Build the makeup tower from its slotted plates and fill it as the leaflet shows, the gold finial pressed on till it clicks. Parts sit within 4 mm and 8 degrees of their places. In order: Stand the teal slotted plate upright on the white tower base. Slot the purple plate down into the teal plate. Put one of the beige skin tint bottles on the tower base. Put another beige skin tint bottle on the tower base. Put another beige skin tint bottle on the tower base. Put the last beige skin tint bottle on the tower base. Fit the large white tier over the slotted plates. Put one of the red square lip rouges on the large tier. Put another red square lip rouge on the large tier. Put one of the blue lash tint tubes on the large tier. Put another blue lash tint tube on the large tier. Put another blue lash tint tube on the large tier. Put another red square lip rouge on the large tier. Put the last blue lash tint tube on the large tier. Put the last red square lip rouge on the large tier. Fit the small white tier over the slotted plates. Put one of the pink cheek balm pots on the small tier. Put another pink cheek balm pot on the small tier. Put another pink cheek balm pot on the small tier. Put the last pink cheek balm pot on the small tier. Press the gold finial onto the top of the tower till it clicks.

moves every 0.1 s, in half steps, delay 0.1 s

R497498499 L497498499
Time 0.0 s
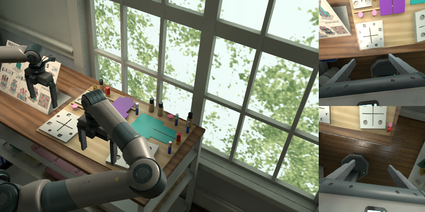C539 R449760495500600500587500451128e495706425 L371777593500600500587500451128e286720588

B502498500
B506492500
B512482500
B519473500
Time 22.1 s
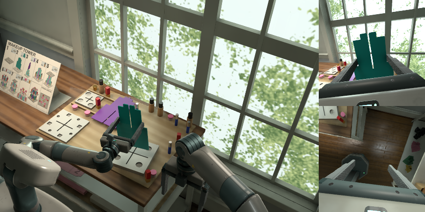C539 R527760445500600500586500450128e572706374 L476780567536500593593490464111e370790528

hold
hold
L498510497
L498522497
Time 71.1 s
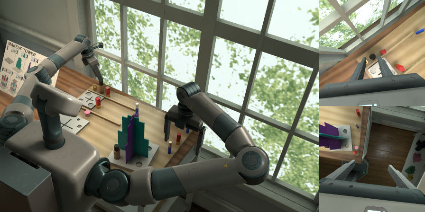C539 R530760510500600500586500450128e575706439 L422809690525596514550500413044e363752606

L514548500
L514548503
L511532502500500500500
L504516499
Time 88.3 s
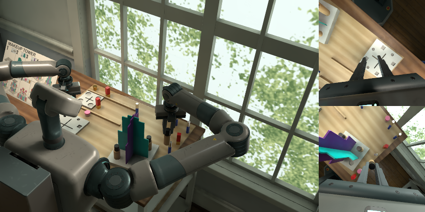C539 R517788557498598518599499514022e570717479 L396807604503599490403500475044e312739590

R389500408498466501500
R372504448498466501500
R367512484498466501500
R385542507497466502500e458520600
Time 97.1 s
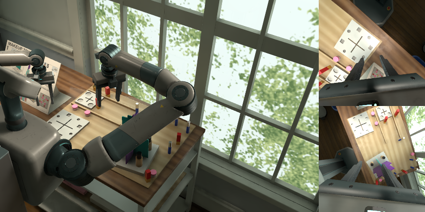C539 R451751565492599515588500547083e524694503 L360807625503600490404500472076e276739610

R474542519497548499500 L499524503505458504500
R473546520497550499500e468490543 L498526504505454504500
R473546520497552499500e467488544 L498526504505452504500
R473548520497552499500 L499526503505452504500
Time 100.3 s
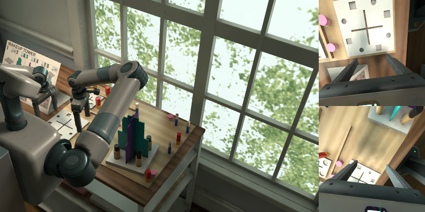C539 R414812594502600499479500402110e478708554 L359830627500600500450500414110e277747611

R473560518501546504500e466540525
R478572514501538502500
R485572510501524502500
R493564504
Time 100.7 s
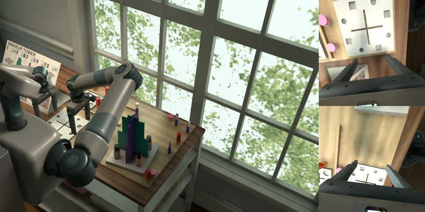C539 R410821598500600499454499411110e472713557 L359830627500600500450500414110e277747611

R498540501
hold
hold
R499500496
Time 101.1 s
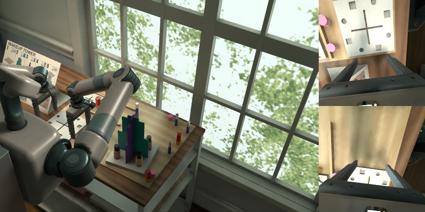C539 R409830599500600499450499414110e471719559 L359830627500600500450500414110e277747611

hold
hold
hold
R497510502503502501500 L503508498
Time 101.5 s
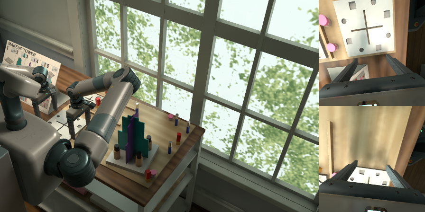C539 R409830598500600499450499413110e471719559 L359830627500600500450500414110e277747611

R493520504 L506520498
R492528506 L508528497
R495528503 L505530497
R498520501 L502520496
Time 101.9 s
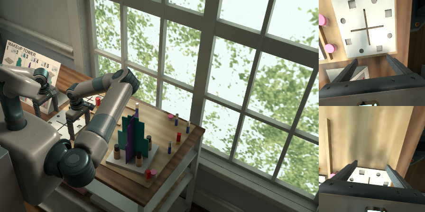C539 R408833599500600500449500414110e470721560 L360833627500600500450500414110e278748611

R499510498 L502510496499500498500e507500503
R497504499 L505500497
R491500501 L510498493
R483498507503500505500 L517498489498500497500
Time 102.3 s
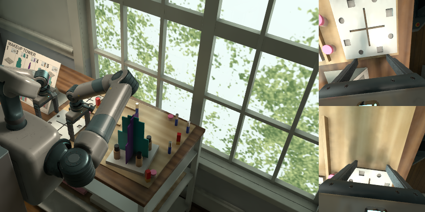C539 R407835600500600500449500414110e469723560 L360835627500600500450500414110e279749612

R476496511506500508500 L523498485496500493500
R479496512 L522496486
hold
L522496486497500492500
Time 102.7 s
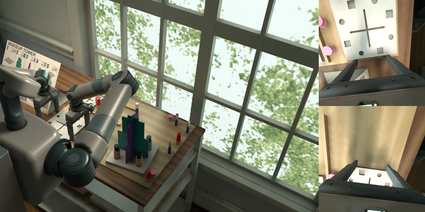C539 R407836600499600501449500414110e469724561 L361836627501600499449500414110e279749612

hold
hold
hold
R477488508 L522488486
R477478508 L522480486
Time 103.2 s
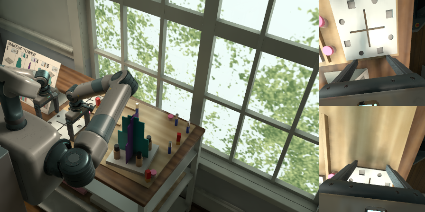C539 R407836600500600500449500414111e468724561 L361836627500600499449500414110e279749612

R477464508 L522464486
R478450507 L521452484
R477436505 L521438484
R478424507 L521426484
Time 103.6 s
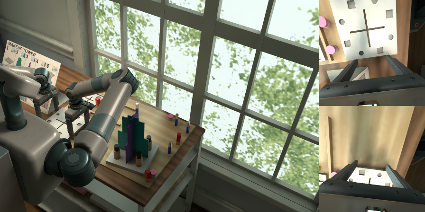C539 R407832600500600500449500414111e469721560 L361831627500600499449500414110e279748612

R478410510 L522412486
R479400509504498509500e511446483 L521402484494498492500
R481392510 L521394484
R479388509 L519390482494496492500e498460501
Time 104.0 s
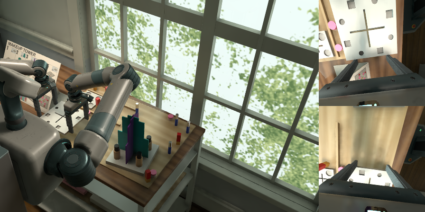C539 R407819600500600500450500413111e470714558 L361819627500600499450500413110e278744611

R478386510506498508500e510464486 L518388481e497458499
R478384510506496508500e510450479 L519386482497496492500
R479384512e507448478 L519386482497496492500
R479384512507496510500e503444476 L519386482496496491500
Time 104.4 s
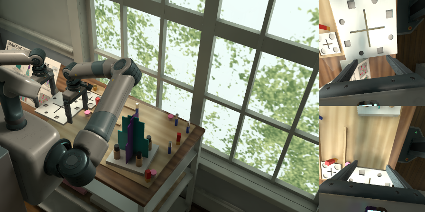C539 R407802601500600500452500413111e472705555 L361802626500600500452500413110e277737611

R478384510e502448477 L519386482496496491500
R478384510504496509500 L519388482
R479384509 L521388481496496491500
R481384508504496509500 L523388480
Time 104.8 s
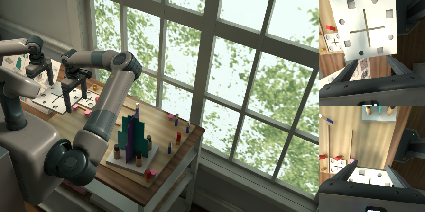C539 R407785601500600500454500411111e472695551 L360785626500600500454500411110e278731611

R488388503 L531388477496496491500
R499390498505498511500 L542392472
R517402489505498511500 L559404463496496491500e547450517
R534416480505498511500 L577418454e558454522
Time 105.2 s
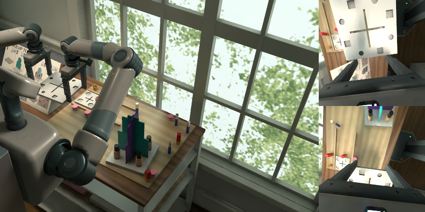C539 R409769601500600500455500410111e473688547 L362769624500600499456499410110e281725612

R552438470504498509500 L595438444496496491500e570456526
R562456464504498509500 L606458439
R567474460 L611476436
R571484458504498509500e583500445 L616486436496498491500
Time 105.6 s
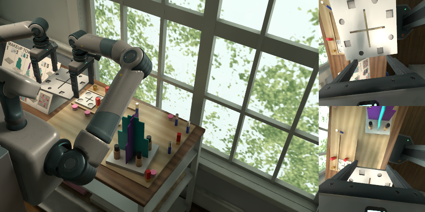C539 R421760596500600500457500410111e482683539 L373760618500600499457499410110e290717616

R572490457e582504443 L616492436
R572492457e580506440 L617494434498498489500
R572492457504498509500e580512440 L616496433
R572494457e579516438 L616496433498498489500
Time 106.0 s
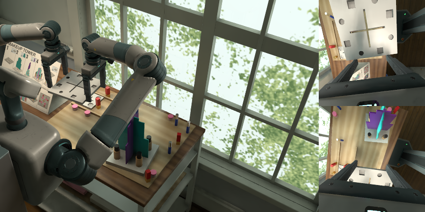C539 R436759588500600500458500409111e495682530 L388759610500600499458499409110e305713620

R572492457504498509500e578518437 L617496434
R572494457e574520434 L617494434496498491500
R572494457 L617494434
R572494457504498509500 L617494434497498488500
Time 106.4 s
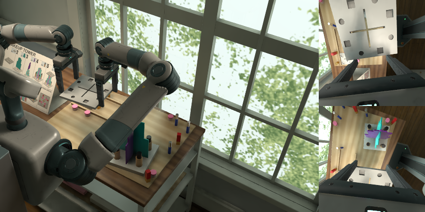C539 R451759581500600500459500409111e507684519 L402759602499600500459499409110e320709622

R572494457 L617496434497498488500
R572492457 L616496436497498488500e604486494
R571494458504498509500 L616496436e606488490
R571494458 L616494436498496489500e605486485
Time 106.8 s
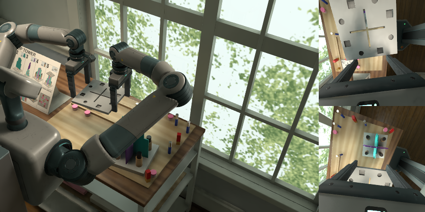C539 R466759573500600500460500408111e518687507 L417759594500600499460499408110e337706622

R571494458504498509500 L616494436e605488481
R572494457504498509500 L616494436
R572492457504498509500e543528424 L616496436
R571492458 L616496436497496488500
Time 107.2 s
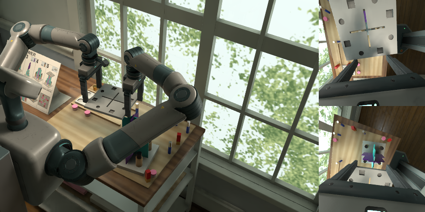C539 R481760566499600501461500408111e526691495 L432759586499600500461499408110e353703619

R567494460503498508500 L612496438
R564496463503498508500 L609498440
R553502467503498508500 L598504445
R538510475 L584512454
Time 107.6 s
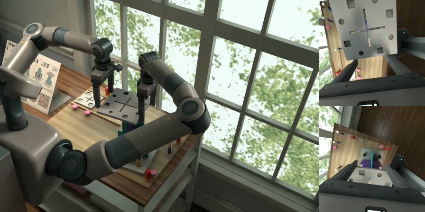C539 R496760558500600500462500407111e532695483 L447759578499600500462499407110e368702614

R516520487504498509500 L561522465497498488500
R495526496e509520489 L541526475
R481526503 L528526484
R476520507 L521522488e507516503
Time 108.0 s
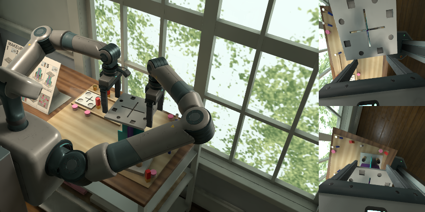C539 R503764555499600501463500407111e535699476 L453763575499600500463499407110e377703611

R474512508
L520504487
hold
hold
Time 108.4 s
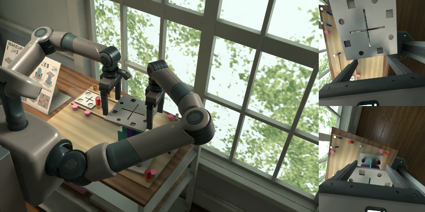C539 R503766555500600501463500407111e536700476 L454766575500600499463499407110e377705612

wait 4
R473496506 L520498487498498489500
R473498506504498509500 L519500485
R473502506 L519502485
R474504508 L520504487
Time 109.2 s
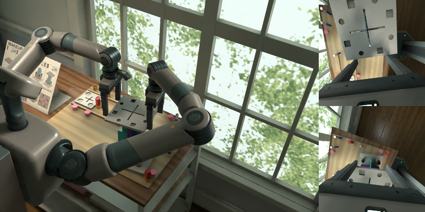C539 R503767555500600501463500407111e536700476 L454767574500600500463500407110e377705611

R474506508 L518506488
R474508508 L518508488
R474508508 L518508488
R474508508 L518508488
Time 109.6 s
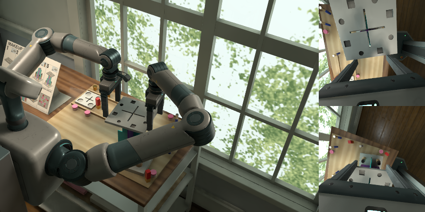C539 R503769555500600501463500407111e536701476 L454769574500600500463500407110e378706612

R474508508 L519508490
R473508506 L519508490
hold
R473500506 L518500488
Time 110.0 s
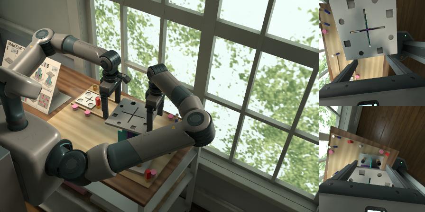C539 R503771555500600501463501407111e536702476 L454771574500600500463500407110e378707612

hold
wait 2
R474506508 L519506490
R474516508 L519518490
R474528508 L519530490
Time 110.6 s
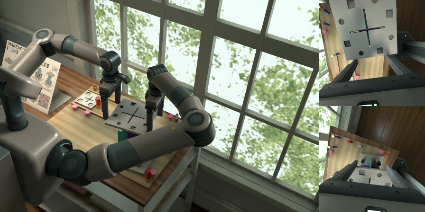C539 R503771555500600501463501407111e536703476 L454771574500600500463500407110e378707612

R474536508 L519536490
R473548506 L518548488
R473560506 L518560488
R473572506e509536513 L518572488e506548508
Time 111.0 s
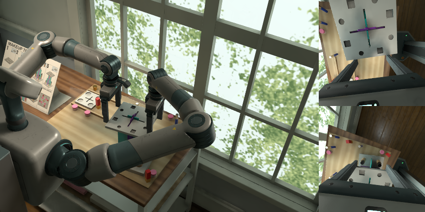C539 R503777555500600501463501407111e537706477 L454777574500600500463500407110e378711613

R474578508e507536514 L519578490e506550508
R473574506 L518574488
R473564506 L518562488
R473548506 L520548487
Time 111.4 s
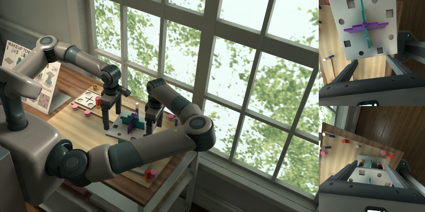C539 R503790555500600501463500407111e539711478 L454790574500600500463500407110e379718615

R474536508 L520536487
R473526506 L518526488
R476518507 L519518490
R481510503503500508500 L512510492497498492500
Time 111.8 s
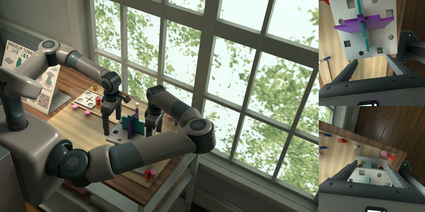C539 R503798555500600501463500407111e539714479 L454798574500600500464500407110e379723615

R488502501501500504500 L504502495498498494500
R496496498501500502500 L496498498501498497500
R502496496500500500500 L491496501
R504496495 L489496502500500500500
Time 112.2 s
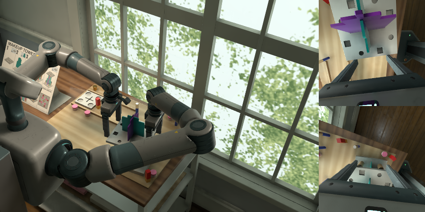C539 R503799555500600500464500407111e539715480 L453799574500600499464499407110e379724615

L489496502500500500500
hold
hold
hold
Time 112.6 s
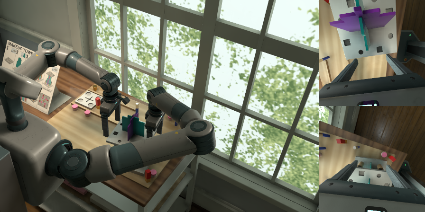C539 R504799554500600500464500407110e540715479 L452799574500600500464500407110e379724616

hold
hold
R496498501
R494498502 L494500499
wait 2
L496498501
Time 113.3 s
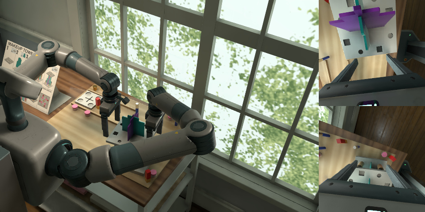C539 R503799555500600500463500407110e540715479 L452799574500600500464500407110e378724616

hold
hold
R503474498499500498460 L491476504500500500460
R510454501499504498460 L479458509500500500460
R525448517499516498460e492474506 L451456523499502498460e448474520
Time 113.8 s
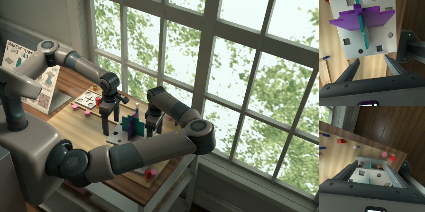C539 R504798555500600500463500407090e539715479 L452798575500600500464500407081e378723616

R538458532499530498465 L419470541501504497471e413484531
R548474550498540497500 L393494556499504496500e381498541
R551486560498546497500 L381508567498506497500
R551494562498548497500 L376516570498506497500
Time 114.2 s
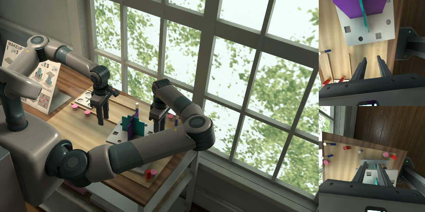C539 R510791560500600499450500414040e538712480 L440794581502600500462500407040e366720620

R552498561498550497500 L375518568498506497500
R552498561498550497500 L375520568499506498500
R552498561499550496500 L374520567499506498500
R552498561499550496500e479498562 L373520569499506498500e346524506
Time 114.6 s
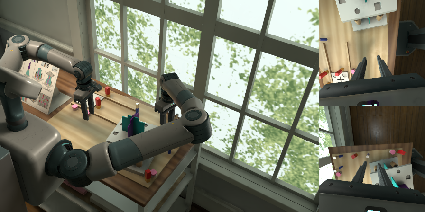C539 R518791570501600497428499430040e536711488 L420797592504600498459500409040e343724626

R551498560498550497500 L373520569498506497500e344520493
R551498560498552497500 L373520569498506497500e348520483
R550500561498550497500 L374520567498506497500
R546504556498550497500 L375520568499506498500
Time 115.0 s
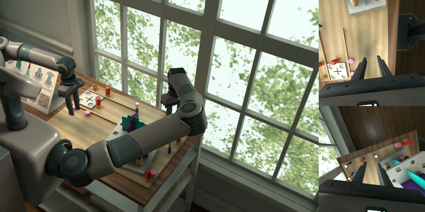C539 R527791580501600495412499453040e533711497 L401800604505600497456500410040e317727625

R543512551498550497500 L375520568499506498500
R536524541498550497500 L375520568499506498500
R528536532498550497500 L377518567499506498500
R518552519498550497500 L383516563501506497500
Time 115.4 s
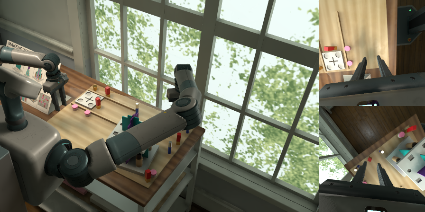C539 R534794588501600493402499479040e529713507 L381804615507600496453499412040e294732619

R511564509499550498500 L393516559501506497500e401514448
R504576502499544498500 L409514548e426508458
R502584496500536500500 L429510537499504498500
R501578494500524500500 L457504521
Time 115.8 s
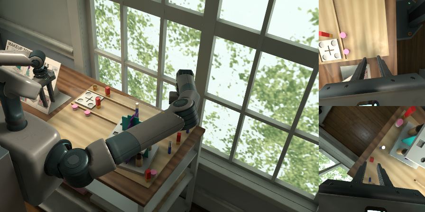C539 R535804590500600491400500506040e528719512 L364806624509600495450500413040e276735611

R500566493 L478502510
R499540496500506500500
R499520496
L499498498
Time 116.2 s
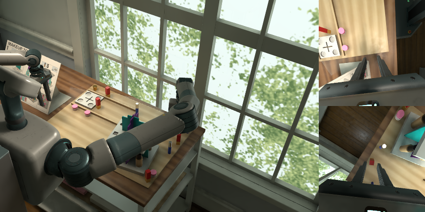C539 R535814589499600491401500514040e529724513 L360807626509599494449500414040e272735608

hold
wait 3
R501498497 L503498498
R502498496 L505498497
hold
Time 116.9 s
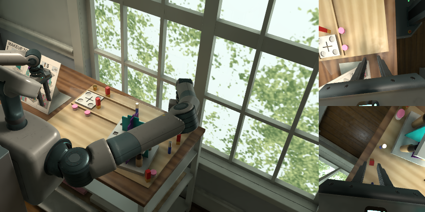C539 R535815589499600491401500514040e529725513 L360807626509599494449500414040e272735608

hold
hold
hold
R501510494500496500500
R501522494500494500500
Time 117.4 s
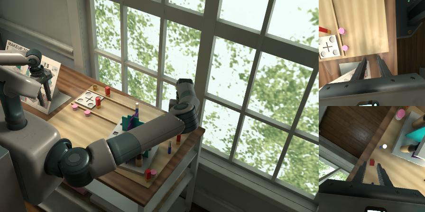C539 R536815589499600491401500514040e529725513 L361807626509599494449500414040e273735608

R502536492500494500500
R500542493
R500540493
R498536494
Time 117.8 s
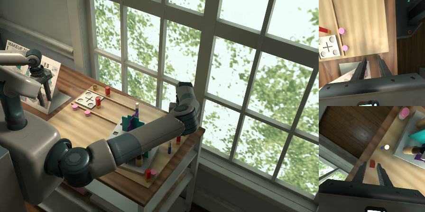C539 R536820588499600491401500511040e529727513 L361807626509599494449500414040e273735608

R499522496
hold
hold
hold
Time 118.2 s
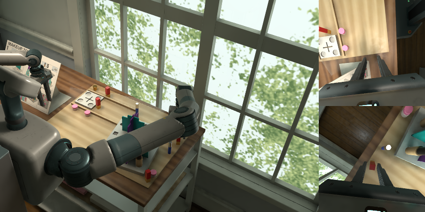C539 R536824588499600491401500511040e529730513 L361807626509599494449500414040e273735608

hold
R499498498500500500472
hold
hold
hold
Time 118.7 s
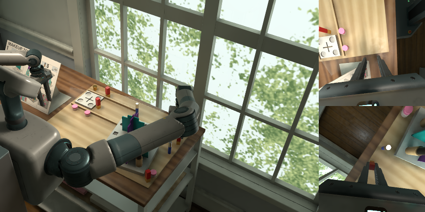C539 R536824588499600491401500511019e529730513 L361807626509599494449500414040e273735608

R501486497
R501464497
R501434497502502499504
R499406498500504500500e496452493
